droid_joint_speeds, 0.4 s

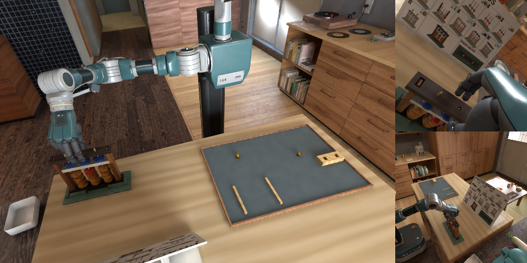R joints 95 103 -75 84 95 -72 -16, 392 -624 975, 3 -2 -100, 100 -8 3, 42, tips 15 18 124, 24 75 125, 6 76 125, -10 41 59, -22 41 54. Torso joints 563. Base. Camera 977 -401 1444, -74 20 -64, 31 95 -6

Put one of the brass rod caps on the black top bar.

[0.02, -0.05, 0.13, -0.04, -0.04, -0.15, 0.02, 0.54, 0.000, 0.000, 0.000, 0.000, 0.000, 0.000, 0.000, 0.000, 0.000, 0.000, -0.005, 0.004, 0.000, -0.002, 0.006, 0.000, 0.000, 0.000, 0.000]
